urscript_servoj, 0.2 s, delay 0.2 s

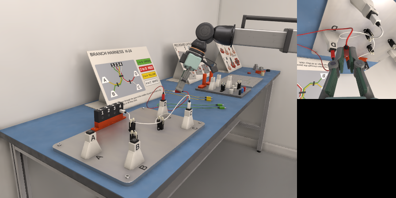R joints -16 93 130 151 16 -74 -16, 818 278 149, 25 34 -91, -52 84 17, 10. Torso joints 679. Base. Camera 391 1113 383, 54 -79 -29, -82 -57 2
servoj([-0.2753, 1.6214, 0.130, 0.151, 0.2723, -1.2854, -0.2816])
rq_move(229)
set_torso([0.679])
set_base([0.000, 0.000, 0.0000])

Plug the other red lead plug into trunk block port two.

servoj([-0.2903, 1.6226, 0.156, 0.177, 0.3930, -1.4364, -1.0146])
rq_move(255)
set_base([0.000, 0.000, -0.0003])
